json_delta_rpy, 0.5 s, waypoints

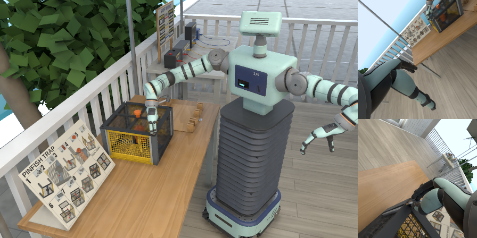R 581 -210 201, -1 -1 -100, 77 64 -1, 5, tips 10 31 102, 19 47 103, 6 51 104. L 432 481 361, 0 0 -100, -71 71 0, 81, tips 13 10 103, 18 -89 104, 3 -90 105. Base. Camera 1327 707 972, -61 -61 -52, -70 71 -2

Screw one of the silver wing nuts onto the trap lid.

{"right": {"position": {"x": 2.9, "y": 2.8, "z": 0.0}, "rotation": {"roll": 0.3, "pitch": -0.4, "yaw": -44.7}, "grip": 0.15, "thumb": {"thumb_x": 2.9, "thumb_y": -4.5, "thumb_z": 2.3}, "index": {"index_x": 1.0, "index_y": 6.5, "index_z": 2.1}, "middle": {"middle_x": -0.3, "middle_y": 2.6, "middle_z": 1.4}}, "left": {"rotation": {"roll": -0.1, "pitch": -0.2, "yaw": 0.3}}, "base": {"forward": -0.6, "left": -0.7, "turn_left": 0.1}}
